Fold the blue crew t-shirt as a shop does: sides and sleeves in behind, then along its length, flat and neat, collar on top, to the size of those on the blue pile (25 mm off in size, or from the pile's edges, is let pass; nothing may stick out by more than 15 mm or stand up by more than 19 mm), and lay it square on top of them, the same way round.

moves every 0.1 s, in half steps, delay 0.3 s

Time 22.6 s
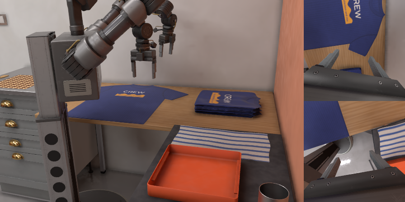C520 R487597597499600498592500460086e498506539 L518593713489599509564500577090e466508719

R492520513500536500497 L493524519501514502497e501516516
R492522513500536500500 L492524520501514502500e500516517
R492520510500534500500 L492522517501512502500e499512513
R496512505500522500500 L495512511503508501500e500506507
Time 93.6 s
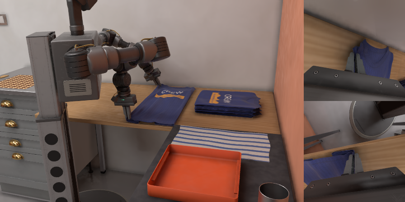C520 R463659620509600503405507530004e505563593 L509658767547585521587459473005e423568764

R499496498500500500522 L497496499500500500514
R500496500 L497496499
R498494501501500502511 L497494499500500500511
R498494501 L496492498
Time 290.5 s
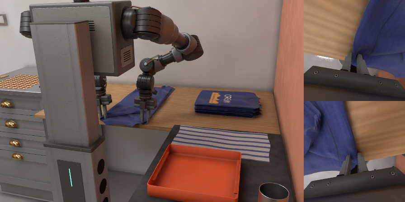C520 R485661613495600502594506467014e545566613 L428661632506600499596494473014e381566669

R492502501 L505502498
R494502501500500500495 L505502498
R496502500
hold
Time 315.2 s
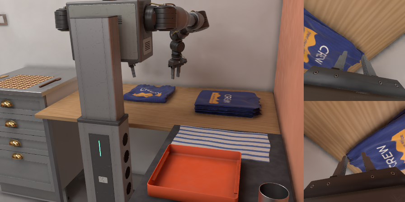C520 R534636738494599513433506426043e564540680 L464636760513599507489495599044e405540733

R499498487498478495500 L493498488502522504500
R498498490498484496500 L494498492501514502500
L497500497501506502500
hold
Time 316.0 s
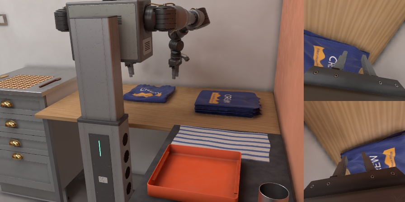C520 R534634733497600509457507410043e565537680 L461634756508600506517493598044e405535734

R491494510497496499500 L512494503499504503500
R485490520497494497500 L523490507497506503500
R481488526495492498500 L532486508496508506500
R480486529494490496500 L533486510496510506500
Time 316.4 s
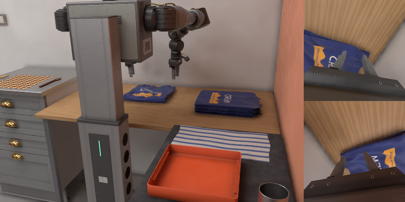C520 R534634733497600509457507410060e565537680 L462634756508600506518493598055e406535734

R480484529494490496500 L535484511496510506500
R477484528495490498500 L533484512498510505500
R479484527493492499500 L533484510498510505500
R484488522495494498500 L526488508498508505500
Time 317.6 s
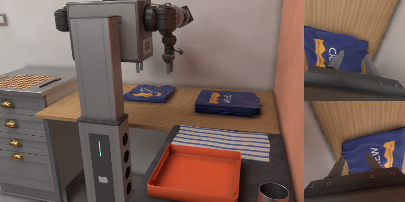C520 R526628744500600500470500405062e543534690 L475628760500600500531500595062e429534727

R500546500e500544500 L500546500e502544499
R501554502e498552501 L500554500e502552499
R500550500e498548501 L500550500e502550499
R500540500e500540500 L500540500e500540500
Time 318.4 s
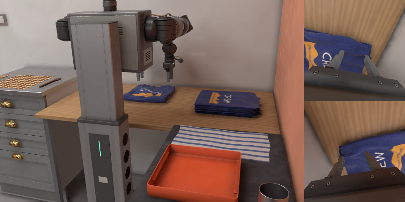C520 R526643744500600500469500405062e542547690 L475643760500600500531500595062e430547726

R500518500e504520498 L500516500e496520502
hold
hold
hold
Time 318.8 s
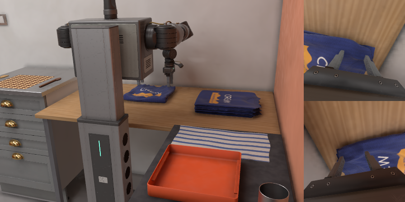C520 R526651744500600500470500405062e543556690 L475651760500600500531500595062e429556727

hold
R498514501 L501516502501500502500
R498528501 L501530502501498502500
R500536500 L500536500
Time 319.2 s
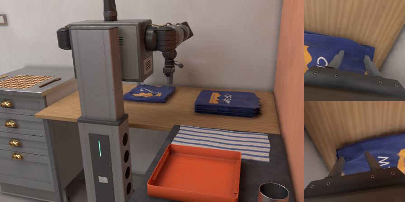C520 R526651744500600500469500405062e543556690 L475651760500600500531500595062e429556727

R501532502 L501532502
R500526500 L500528500
R499520498 L500522500
R500516500 L497516499
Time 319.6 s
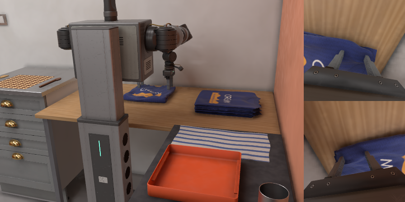C520 R526656744500600500469500405062e541559691 L475656761500600500530500595062e431559726

R500512500 L500512500
hold
hold
hold
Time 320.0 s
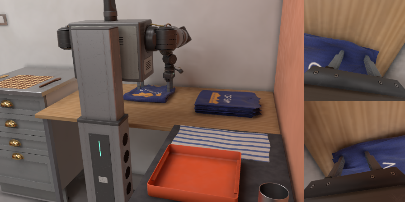C520 R526660744500600500470500405062e540563691 L475660760500600500530500595062e432563725

R500506500
R500506500500500500492 L500508500502500499493
hold
hold
R501506502
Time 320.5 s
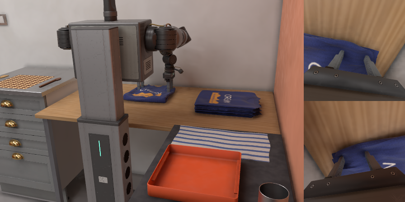C520 R526660744500600500470500405062e539563691 L475660760500600500530500595062e433563725

R501506502500500500496 L499508503500500500495
hold
R502506504500500500494 L500508504502500499494
hold
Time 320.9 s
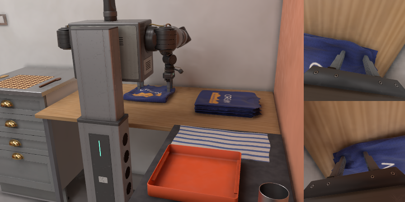C520 R525660744500600500470500405051e539563691 L475660760500600500530500595051e432563725

hold
R501506502502500499496 L502508504500500500496
hold
hold
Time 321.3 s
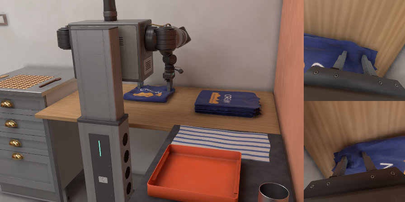C520 R525660744499600500470500405046e539563691 L475660760500600500530500595046e432563725

R502506504500502500491 L499508503503500501491
hold
L499508503500500500500
hold
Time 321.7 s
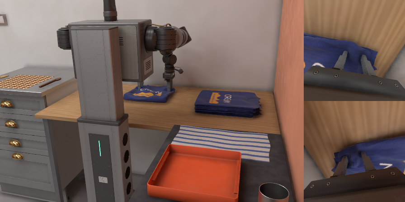C520 R525660744500600500470500405036e540563690 L475660760500600500530500595036e432563725

hold
hold
R501502502500500500503 L501502502500500500503
hold
L501504502500500500503
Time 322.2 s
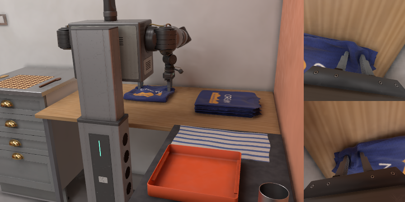C520 R525660744499600500469500405034e540563691 L475660760500600500531500595035e432563725

hold
hold
R501504502500500500497 L499504503
R501504502500500500496
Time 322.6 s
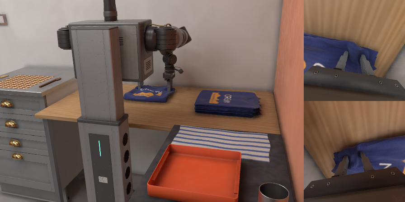C520 R525660744499600500469500405037e540563691 L475660760500600500531501595038e432563725

R503500501 L499502503500500500497
R503494501499500498503 L497494503502500499509
R503482501 L497482503
R499468498 L496468500
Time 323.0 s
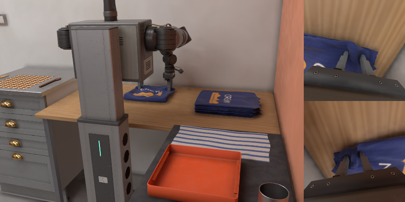C520 R525660744499600500469500405034e540563691 L475660760500600500531500595035e432563725

R499456494 L498458495
R499452492 L499450492
R499454492 L498452490
R497458493 L499458492
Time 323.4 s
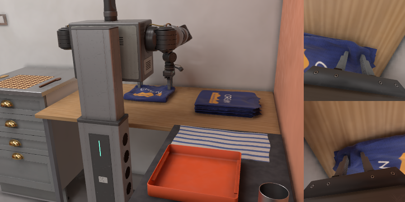C520 R526654744500600500469500405037e542558690 L474654760500600501531499595037e429558727

R497466493 L497468493
R498476495 L498476495
R498488496500500500500 L498488496
hold
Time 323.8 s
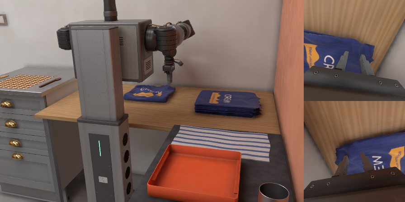C520 R525646742500600500469500405037e545554690 L474646759500600501531499595037e426553728

hold
R502500499500496500520 L500500500500504500511
R502500499502490499500 L499500503500510500500
R503500501502484499500 L499500503502516499500
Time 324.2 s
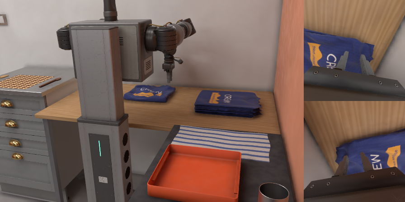C520 R525643742500600500469500405037e546551689 L474644758500600500531500595037e425550729

R504500505502480499500 L498500505504520498500
R504500505504476498500 L497500508504524498500
R504500505504470498500 L497500508504530498500
R507502506504466498500 L499500507504534498500
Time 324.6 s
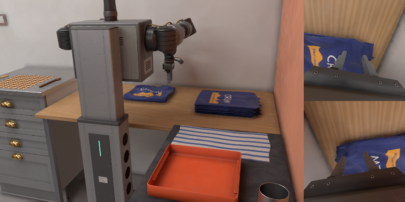C520 R526644742500600501477501403057e547551689 L474644759500600501538499592048e425550729

R507502506504464498500 L498502510505536498500
R507502506506462499500 L498502510505538498500
R507500506506462499500 L498502510505536498500e496486500
R507502506505462498500e507488497 L498502510505536498500
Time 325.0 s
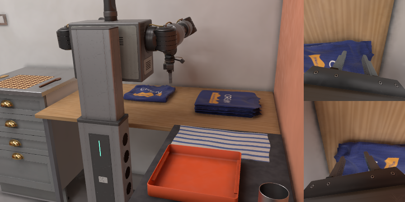C520 R527644743501600504503504400057e547549689 L473644761503600504560495579048e423548729

R505502507505464498500e504484498 L499502507505538498500
R505502507504464498500 L498502510506538499500e489500505
R505504507504462498500 L498504510506536499500e485508506
R507506506505462498500 L498506510504536498500
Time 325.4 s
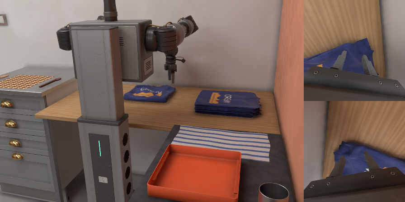C520 R528644745501600508529508405057e549547688 L473644763506600507579491560048e421546730

R507506506506462499500 L498506510504538498500
R508504508506464499500 L500504509505536498500
R507506506504464498500e511512495 L499506507505536498500e484510507
R505508507504464498500 L498508510505536498500
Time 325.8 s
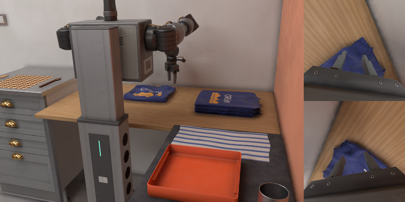C520 R529645746500599511552510415057e550546688 L472645765508599508591489540048e420547730

R505510507504464498500 L496510511504536498500
R505508507505462498500e515512495 L498508510505538498500
R506508504505462498500 L499508507505538498500e485514505
R506510504505466498500 L499508507505536498500
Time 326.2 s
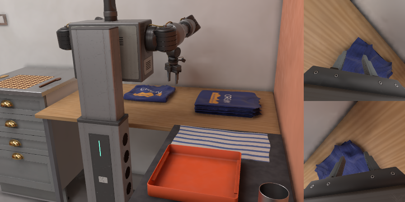C520 R531647748497599514575512434057e552547687 L472647767512599509599487510048e417548731

R505508507504468498500 L499508507504532498500
R504508505504472498500e509514496 L498508505504528498500
R503506503504476500500 L500506504504522498500e491512504
R503504501503484501500 L499504503502516499500
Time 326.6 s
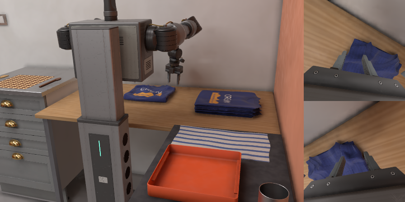C520 R532649748495599516588512453057e554549686 L472648768516598509598485487048e415550732

R501502502502488499500 L499502503502512499500
R500502500
R500500500 L498500501500502500500
R500500500500500500500 L500500500
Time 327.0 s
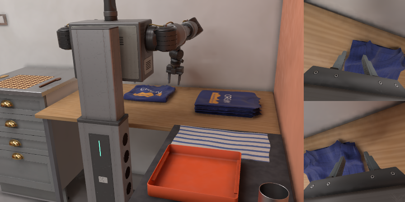C520 R533650749492598517594513468057e555551685 L472650769518598509595485472048e413551732

hold
hold
R500498500
hold
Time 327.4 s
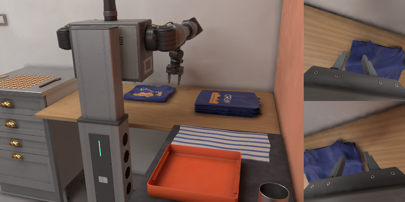C520 R532650749493598517594512470057e555551685 L471650769518598509594485470048e413552732

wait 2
R500506500 L500506500
R500512500 L500514500
R499520498 L499522498
R500524500 L499524498
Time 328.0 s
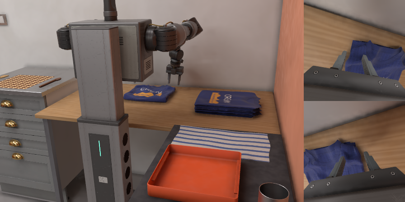C520 R533650749493598517594512469057e555551685 L471650769518598509594485470048e413552732

R500526500 L500526500
R500526500 L501524502
R500522500 L500524500
R499520498 L499520498
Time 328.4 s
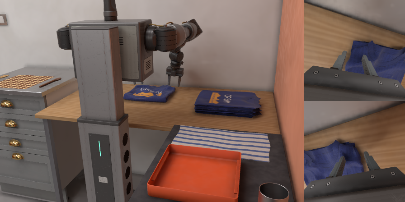C520 R533654749493598517594512469057e554554686 L471654769518598508594485470048e414555732

R499516498 L500514500
R500512500 L500512500
R500508500 L500510500
R502506499 L500506500
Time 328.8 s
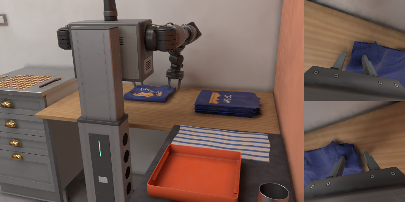C520 R532658749493598517594513470057e553557686 L471659769518598508594485470048e415558732

R502504499 L500504500
R500504500
hold
hold
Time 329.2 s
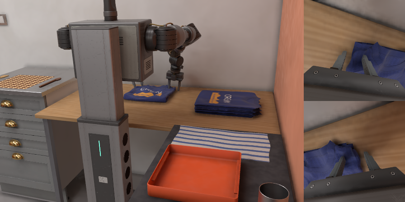C520 R532660749492598517594513469057e553559686 L472661769518598508594485470048e416560731

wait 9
R498502501500500500495 L502504499500500500497
R496502502500500500491 L504504498499500498500
R495502502501500502500
R495502502501500502492 L505504498498500496492
R496502502501500502500 L505504498
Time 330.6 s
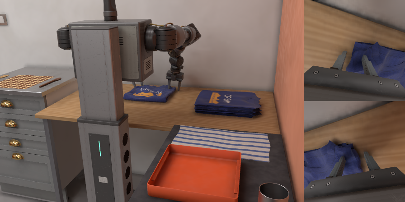C520 R532661749492598517594513469057e553559686 L472661769518598509594485470048e416560731

R496502502499500503493 L504502498498500496496
R496502502499500503500 L505502498
R496504502501500502496 L504502500498500496496
R496502502502500504500 L506502499500500496500
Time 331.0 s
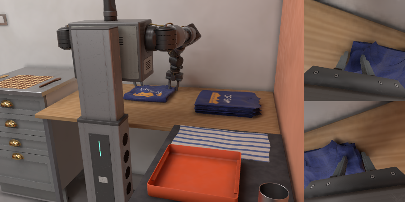C520 R531660750491598518594515470038e553559686 L473661769520598508594483470034e415560731

R496502502502500505495 L504502498499500494495
R495502502502500505500 L505502498497500493500
R495504502503500507496 L504504498497500493497
R495502502502500510500 L504504498497500493500
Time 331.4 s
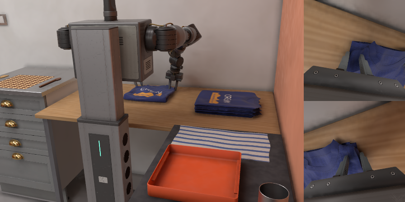C520 R530660750488598518594517470029e553560686 L473661769523597508593480470025e414561732

R496502502502500510495 L504502498499500492495
R495502502503500507500 L505504498
R495502502502500505495 L504502498499500498497
R495502502 L505502498
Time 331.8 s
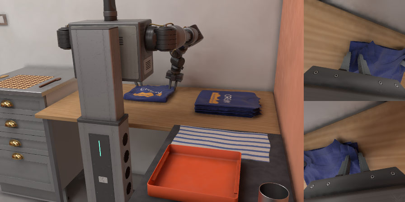C520 R529660750481596520592524470020e557561684 L474661768529595506592473471018e410562732

R496502502501500502495 L504502498498500501495
R495502502 L505502498
R495502502500500500494 L504502498500500500496
R495502502500500500494 L504502498
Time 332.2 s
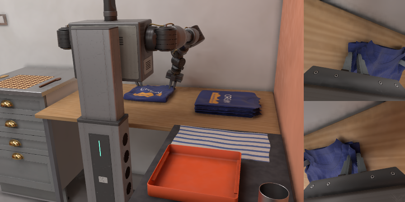C520 R528660751479595522592527470011e558561684 L475660768530595505592473471011e410562732

R496502502 L504502498
hold
hold
hold
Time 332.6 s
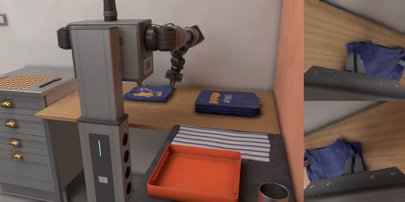C520 R527660751479595522591527470006e557561684 L476660768530595505592472471006e411562732

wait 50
R500502500500500500506 L500502500500500500506
R502500499497500499513 L498502501499500503514
R504500498497500497500 L495500502500500504500
R505498498498498495516 L493496503500502504511
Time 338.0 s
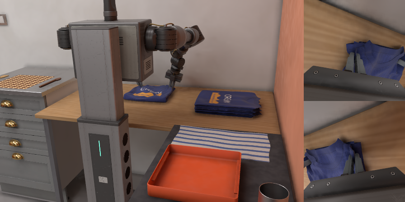C520 R527660751479595522591528470006e557561684 L476660768530595505592472471006e411562732

R510494498498498495500 L490492502501502506500
R512492497495500493512 L490492502501500508512
R510488498495500493500 L492490501500500509500
R505488498494500492513 L492488501500500509511
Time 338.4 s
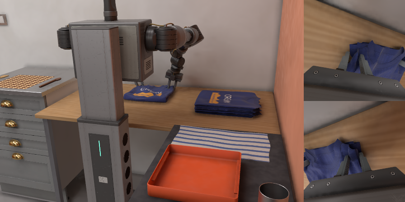C520 R528660750481596520592525471030e557561684 L475660768528596505592475470030e412561732

R503488497494500492500 L496488500500500509500
R503488497494500492516 L499488498500500509509
R501490497495498493500 L503490497500502509500
R501492497494498496509 L503490497500502509506
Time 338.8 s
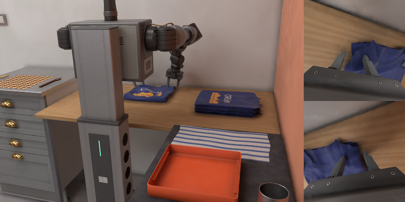C520 R530658750486598516593519470055e554558686 L473658769522598505594481470053e414559732

R499494498494500496500 L505492496499500507500
R498496501496500495504 L504494498499500507503
R496496502498500495500
R497498499498500495500 L501500497500500504500
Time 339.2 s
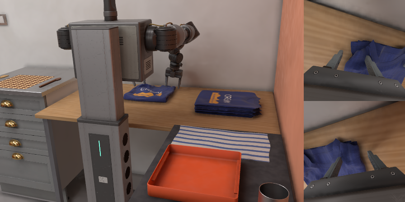C520 R530656750489599512594514470078e551556687 L474656768516599504594486470068e419557731

R499498498498500495500
L502498499499500503500
R498498501
hold
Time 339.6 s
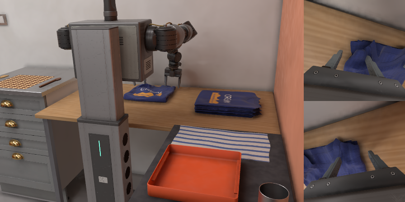C520 R530655750493599510595510469082e548556689 L474655768512599504595490470071e422557730

hold
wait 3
R500506500 L499506498
R500512500 L499512498
R500518500 L500518500
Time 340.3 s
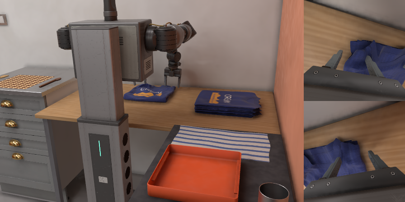C520 R529655750494599510595509469082e546556689 L474655768511599503595490470071e423557729

R500518500 L501518502
R499518498 L500518500
R500514500 L500514500
R500512500 L501510497
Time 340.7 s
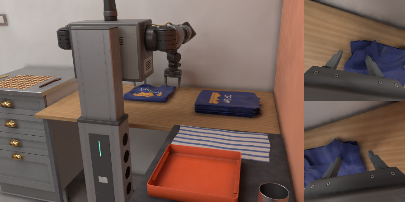C520 R529657750494599510595509469082e546557689 L474657768511599503595490470071e424558729

R502508499 L500508500
R501506497 L500506500
R502504499 L500506500
R500504500
